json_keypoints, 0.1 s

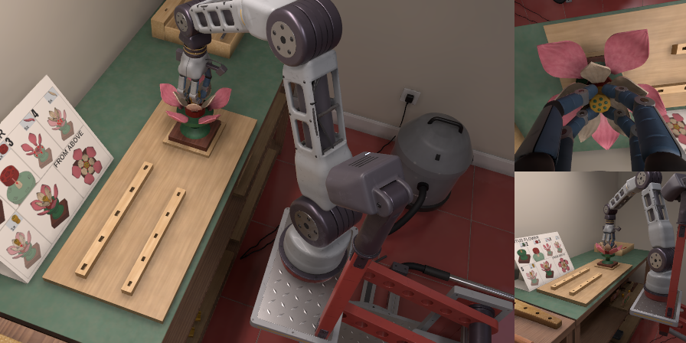R 726 -283 184, 1 -1 -100, 14 99 0, 5, tips 18 -11 145, 18 10 146, -18 10 145, -18 -9 146. Base. Camera 356 687 1147, 11 -62 -78, -96 -28 9
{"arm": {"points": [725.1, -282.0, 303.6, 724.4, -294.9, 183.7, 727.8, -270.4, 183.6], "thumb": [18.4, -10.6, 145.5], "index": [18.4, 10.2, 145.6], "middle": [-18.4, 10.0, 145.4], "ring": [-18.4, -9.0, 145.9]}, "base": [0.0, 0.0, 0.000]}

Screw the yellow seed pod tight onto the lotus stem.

{"arm": {"points": [725.0, -281.0, 301.7, 718.8, -289.5, 181.7, 732.1, -273.9, 181.7], "thumb": [17.1, -3.1, 142.3], "index": [20.4, -4.3, 139.0], "middle": [-16.9, 0.8, 142.2], "ring": [-16.4, 3.8, 139.9]}, "base": [0.0, 0.2, 0.000]}
